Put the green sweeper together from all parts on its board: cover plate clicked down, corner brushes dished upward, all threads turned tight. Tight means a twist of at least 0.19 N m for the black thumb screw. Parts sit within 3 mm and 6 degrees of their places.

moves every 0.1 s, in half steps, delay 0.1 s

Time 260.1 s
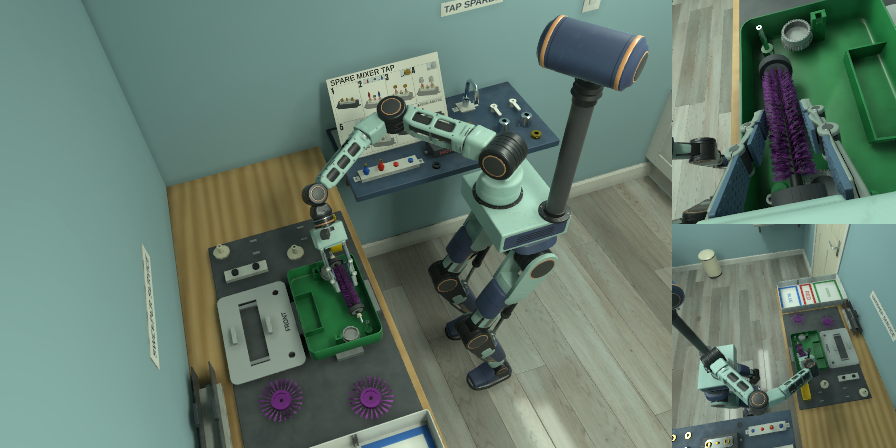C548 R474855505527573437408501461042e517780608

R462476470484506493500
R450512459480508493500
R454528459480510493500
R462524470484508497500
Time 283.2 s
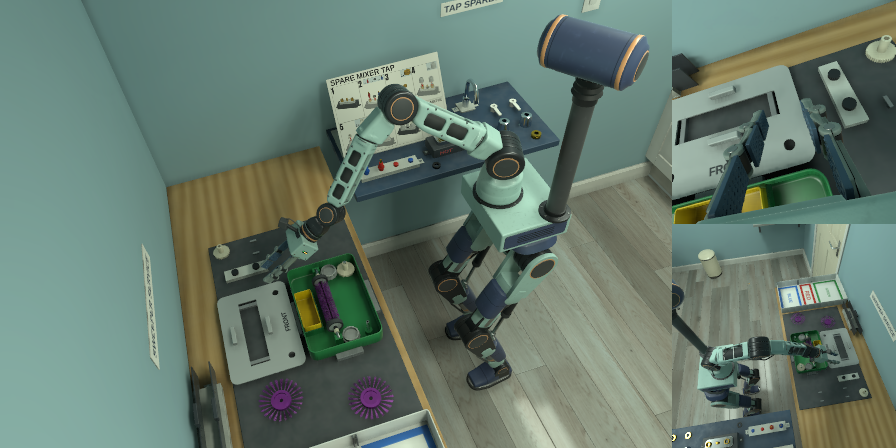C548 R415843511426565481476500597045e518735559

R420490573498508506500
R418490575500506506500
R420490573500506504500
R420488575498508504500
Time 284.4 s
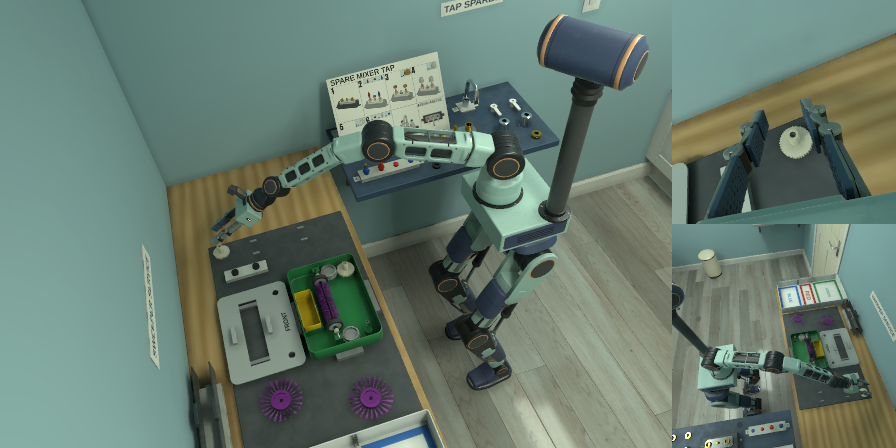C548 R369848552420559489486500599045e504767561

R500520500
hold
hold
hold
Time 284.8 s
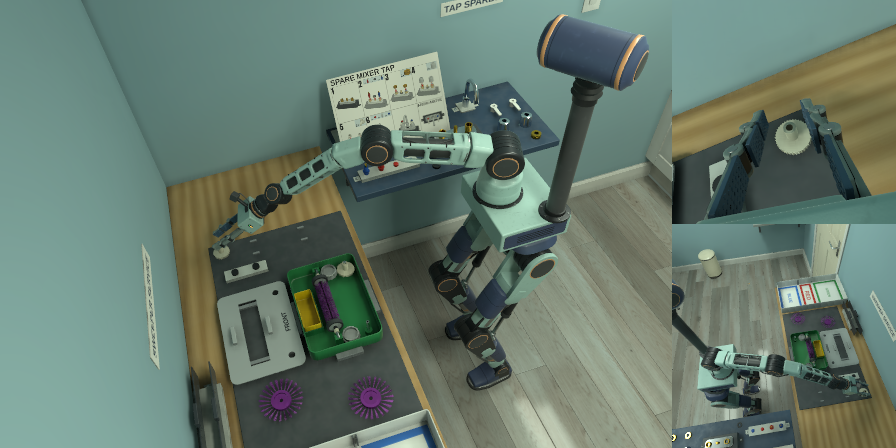C548 R369853552420559489487500599045e503771562

R500512500
R500524500
R500532500
R500532500
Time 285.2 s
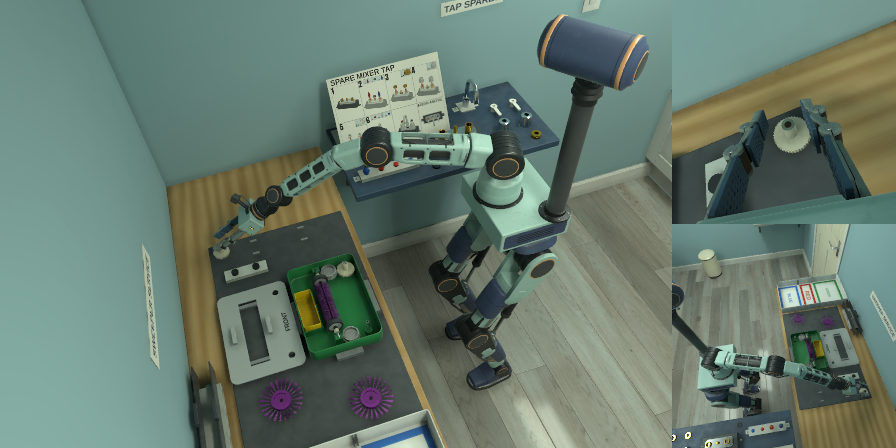C548 R369856552420559489487500599045e503773562

R500528500
R500518500
R500510500
hold
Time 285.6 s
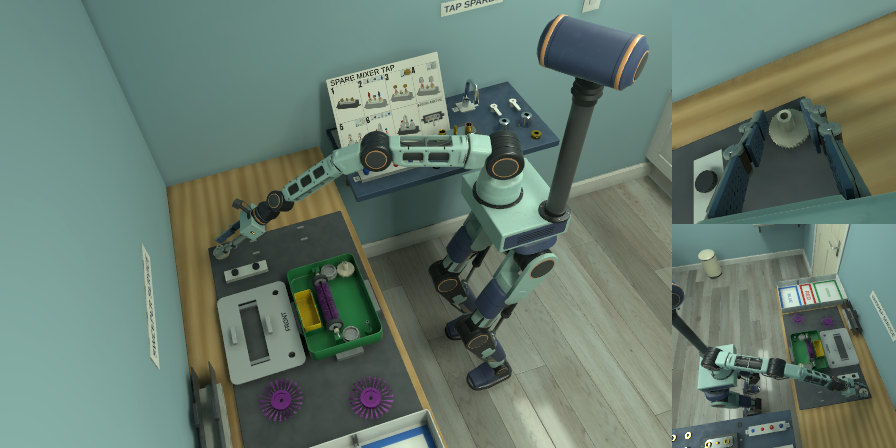C548 R369861552420559489487500599045e502778563

hold
R500500500500500498467
hold
hold
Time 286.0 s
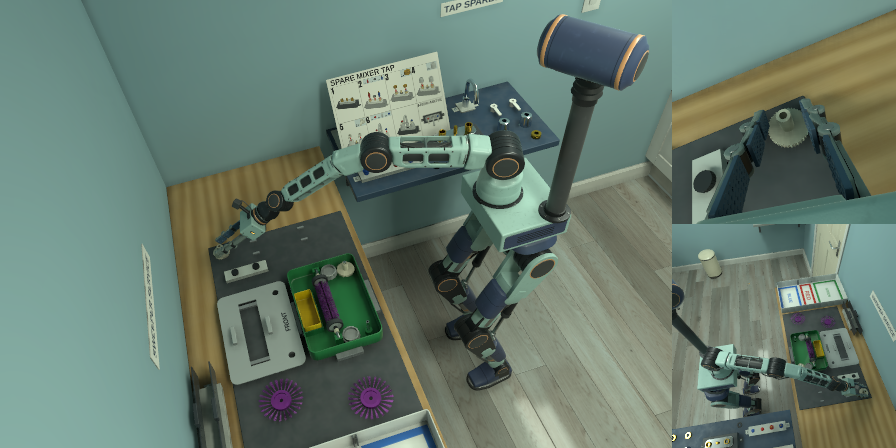C548 R369861552420559489487500599039e502778563

hold
hold
hold
hold
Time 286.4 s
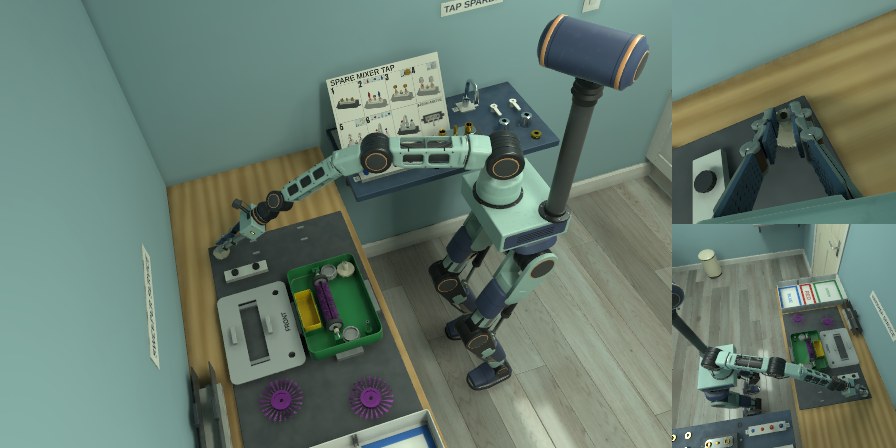C548 R369862552420560489487500599017e502779562

R500500500500500500494
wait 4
R500480500
R500458498
R506430498
R516418491500498500500
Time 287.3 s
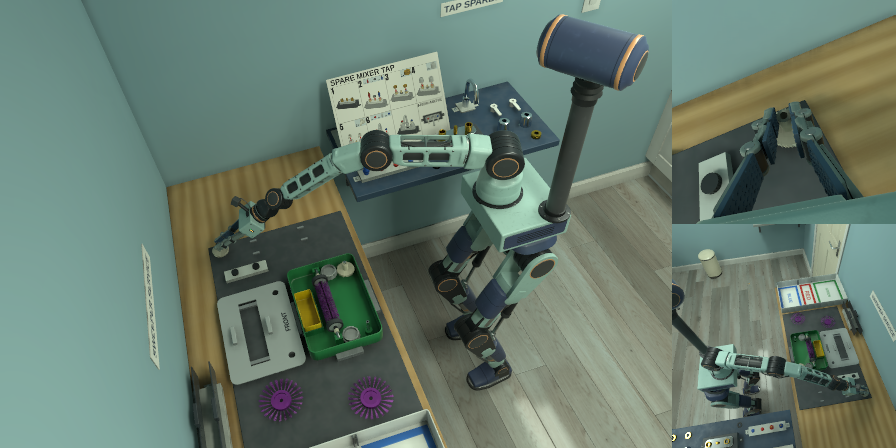C548 R369857552420559489487500599017e503775562

R535418480500496500500
R556436465500492500500
R573460450500488498500
R583482443500484498500
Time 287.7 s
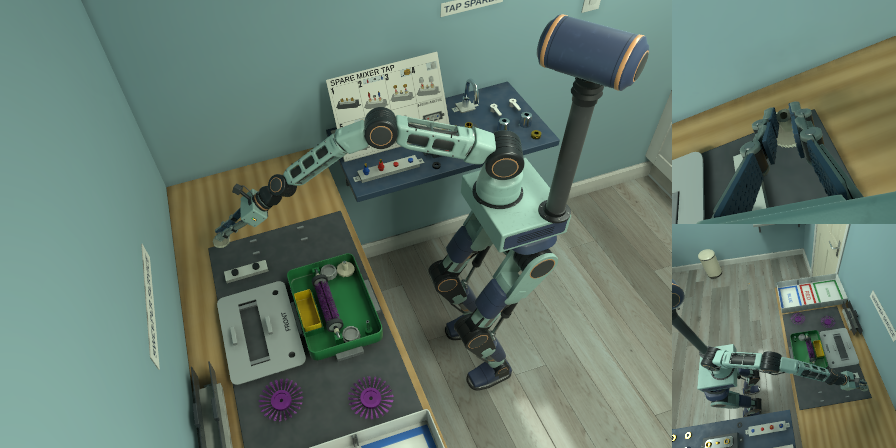C548 R376841547420559487484500599017e508755566

R587492439500482500500e532460570
R587492439498480500500
R587494439498480498500
R587496439498480498500
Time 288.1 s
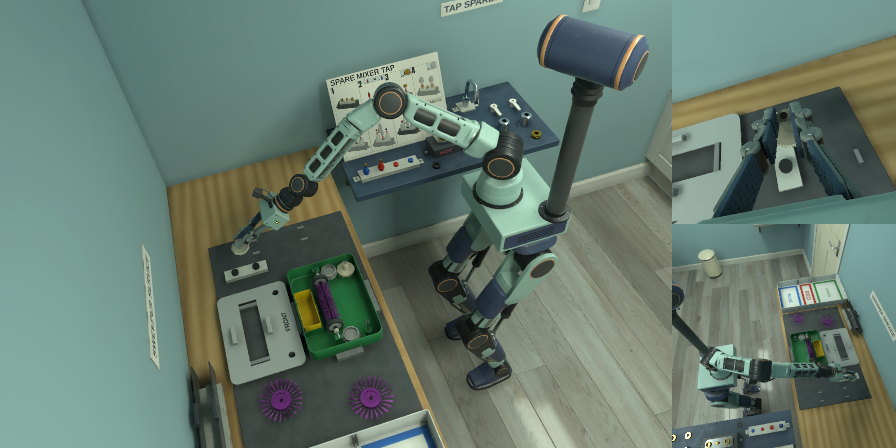C548 R395837535422559478472499596017e515745580

R585496439500478500500
R587498439500478500500
R587498441498478500500
R589496439498478498500
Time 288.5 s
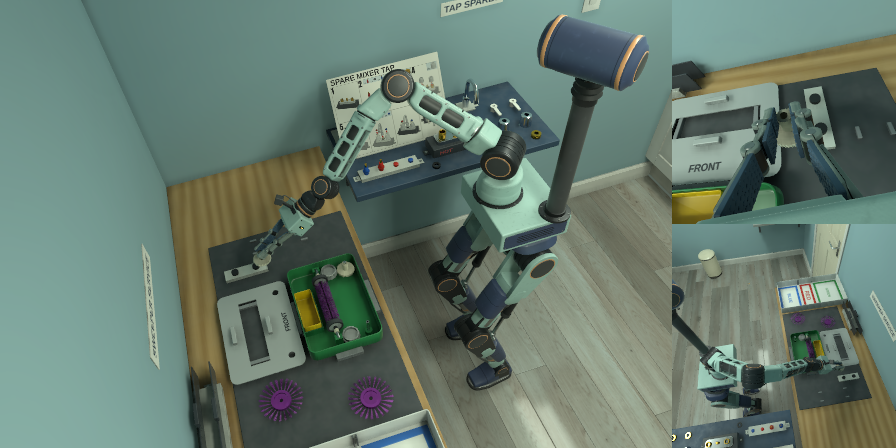C548 R415836522427559467458499591017e520741589

R587496439500476498500
R587500439500476500500
R587502441498478500500
R587502441498478500500
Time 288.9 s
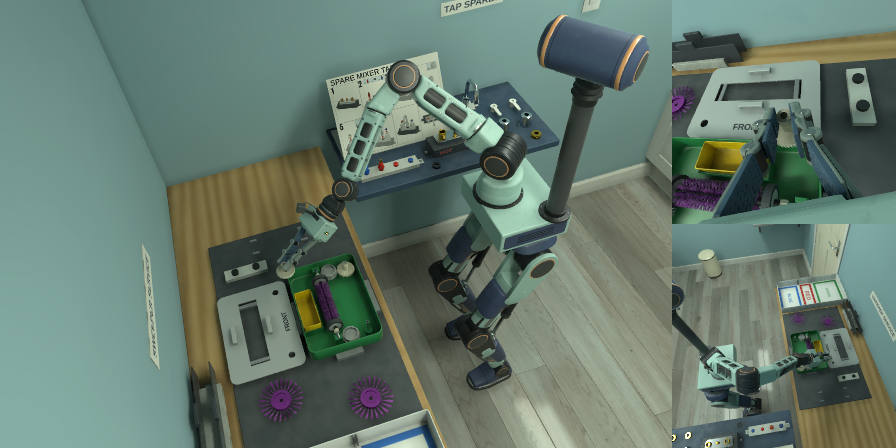C548 R434836509434559455443500582017e524739594

R589502439500478500500
R587504439500478500500
R587506441500480498500
R587506441500480498500e495498490
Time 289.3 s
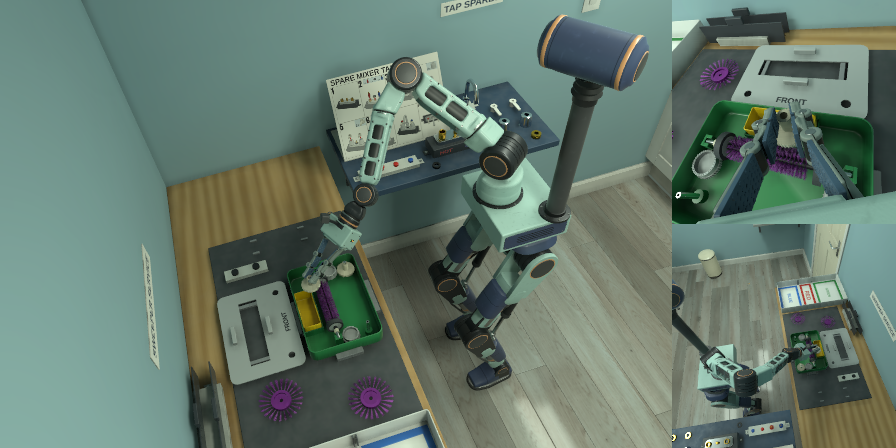C548 R454836496441559444431499572017e525739597

R587506441500480500500e493498484
R589506441500482500500
R585504441500484500500
R583508443500484498500
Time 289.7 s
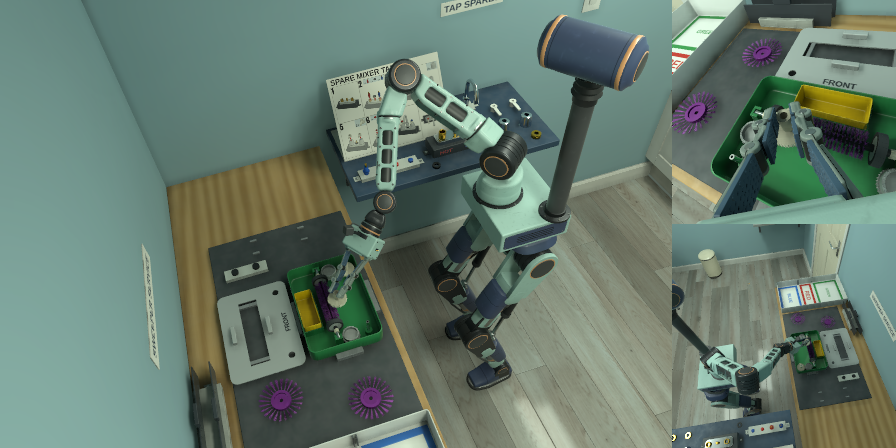C548 R473838484450559437421500562017e523739593

R570518454500488498500
R552526465498492500500
R537526476498494500500
R523518485
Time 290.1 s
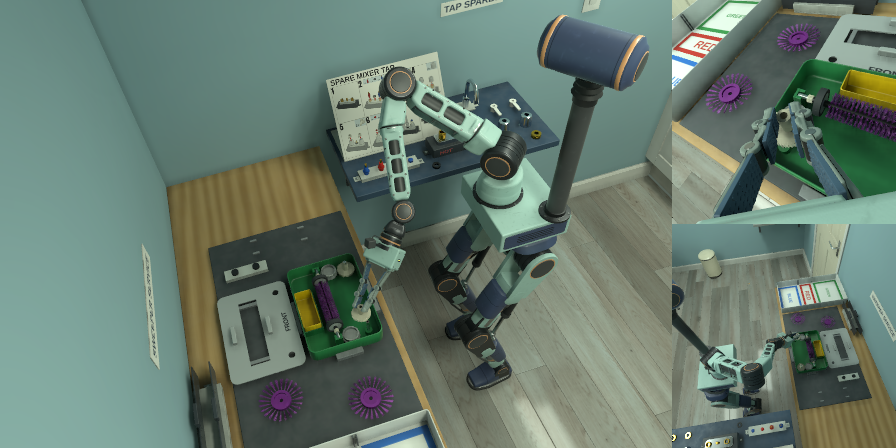C548 R489841474456559432416500555017e519743588

R514510493
R504504498
hold
hold
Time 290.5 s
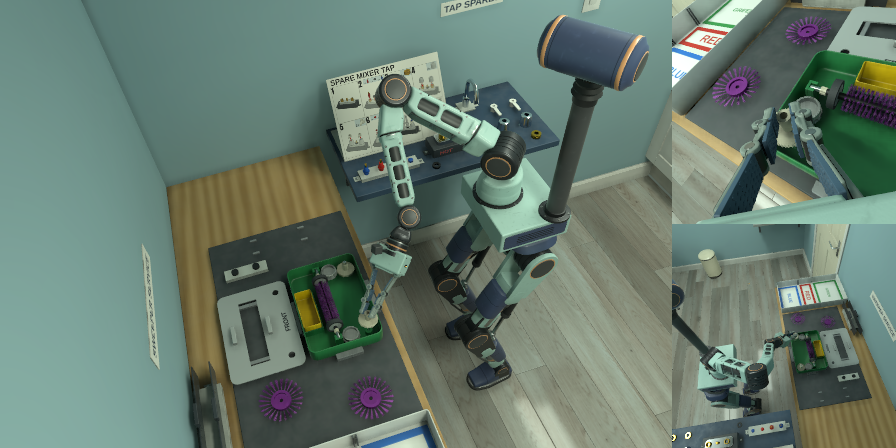C548 R492844472457559432416500553017e516746587

hold
R498502500502500500500
R496504498502500498500
R498508498
R500510500
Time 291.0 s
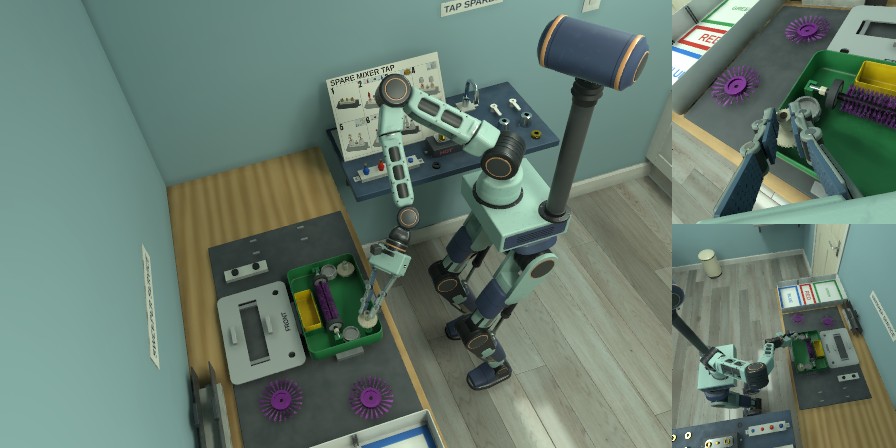C548 R492844471457560432415500553017e516745586

R500510500
R500510500
R500510500
R500510500
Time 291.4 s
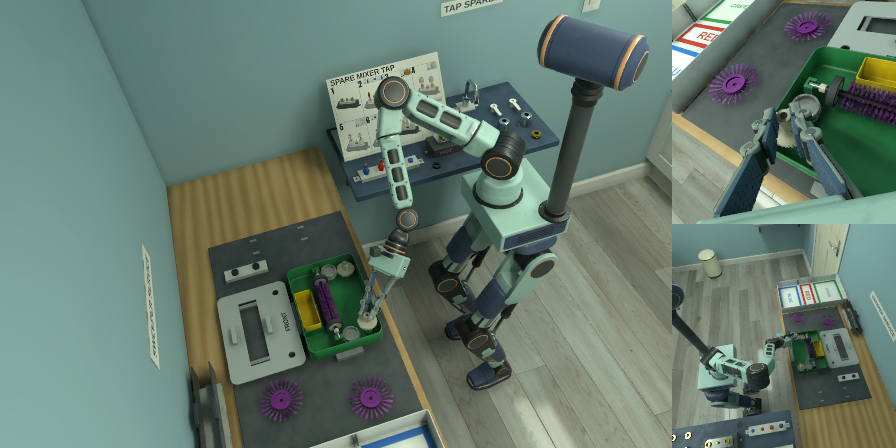C548 R492846471458560432415501553017e515747586

R500510500
R500510500
R500510500
R500510500
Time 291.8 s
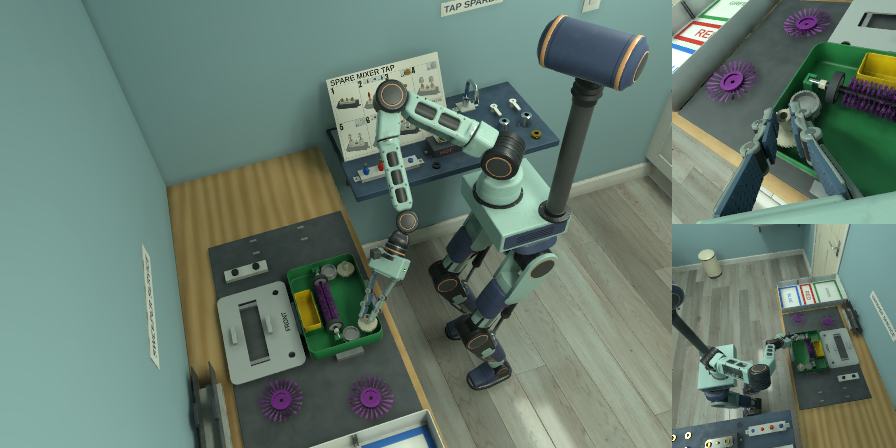C548 R492849471457560432415501553017e514750586

R500512500
R500510500
R500510500
R500510500
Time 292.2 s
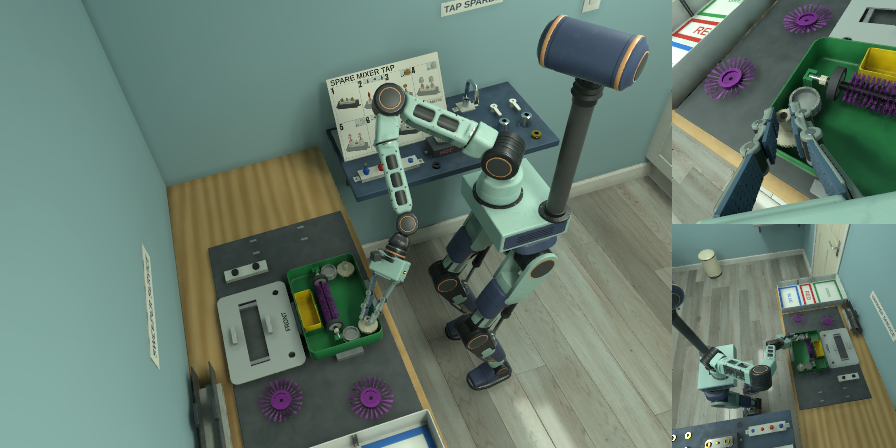C548 R492851471458560432415501553017e513752586

R500510500
R500510500
R500510500
R500510500
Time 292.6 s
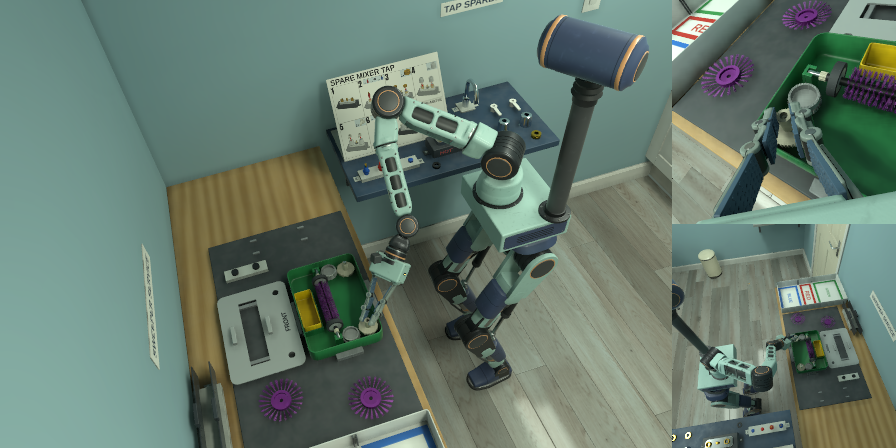C548 R492853471457560432415501553017e512755586

R500510500
R500510500
R500512500
R500510500
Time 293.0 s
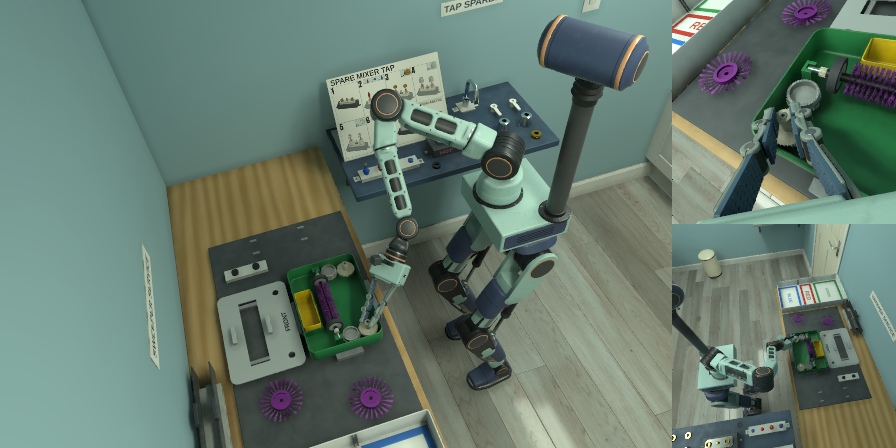C548 R492855471457560432416501553017e511757586

R500506500
hold
hold
R500502500500500500515
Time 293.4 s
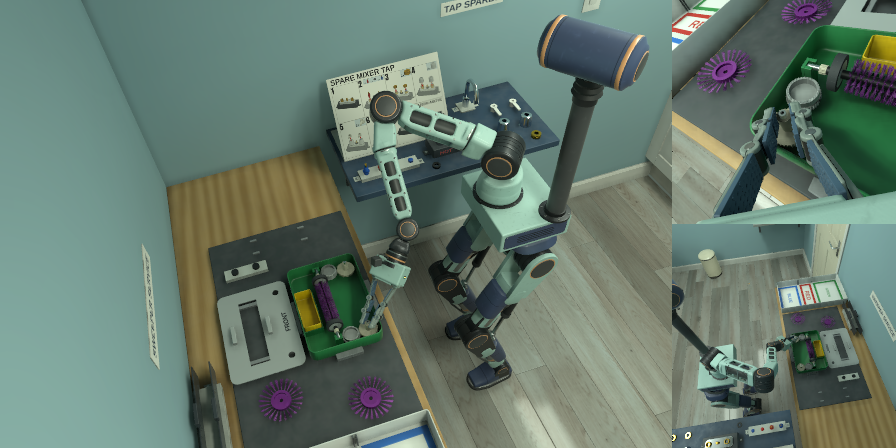C548 R492857471457559432415500553017e511759586

hold
R500502500
hold
hold
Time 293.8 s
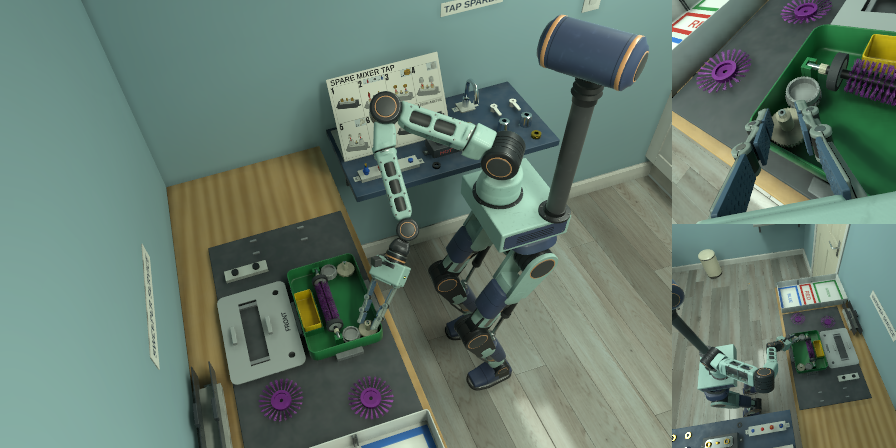C548 R492857471457559432415500553032e510759586

hold
R500488500
R500470500
R490450503500502500540e522440495
R472434502500504500540
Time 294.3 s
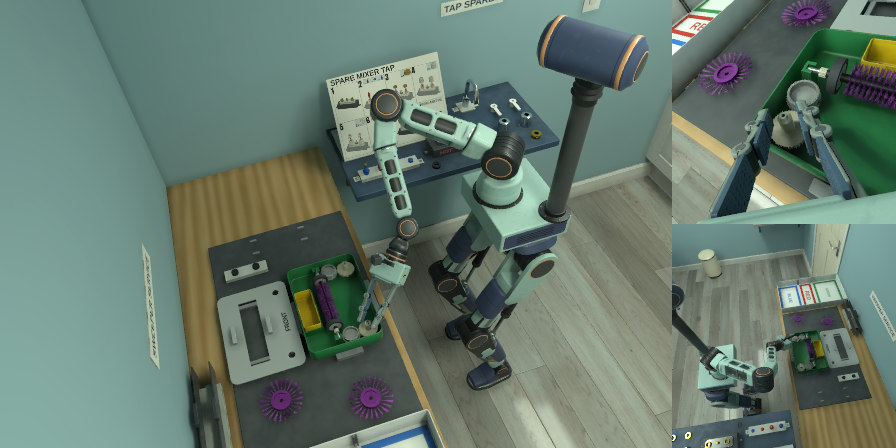C548 R492854471457559432415500553032e512756586

R444446503500512500540
R412476507500520500540
R396502508500526500500
R390510508500532500500
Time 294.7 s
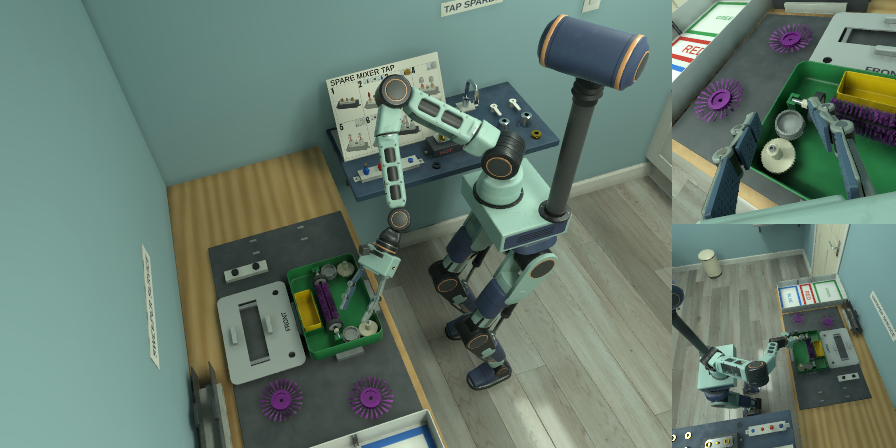C548 R480844472452560436420500560069e516744584

R392510508500534500500
R392512510502534500500
R394512510502534500500
R394514508500536502500
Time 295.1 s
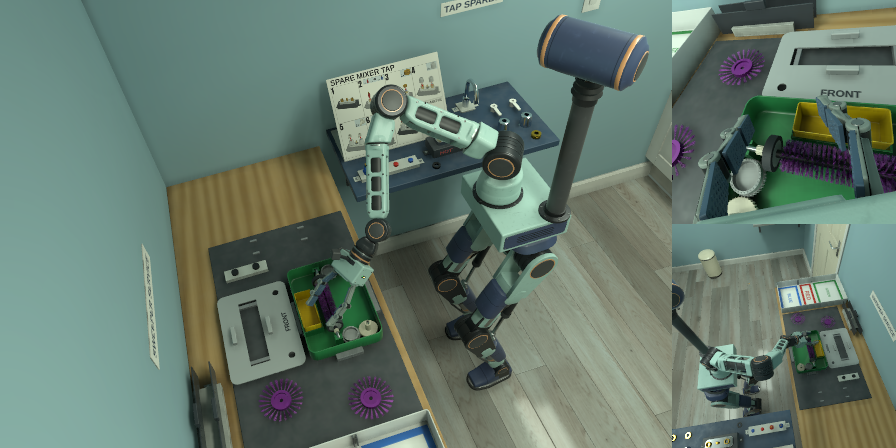C548 R456846473438560450437501578082e512747575

R394516510500534502500
R394520510502532500500
R408522509502526500500
R426526506500518502500
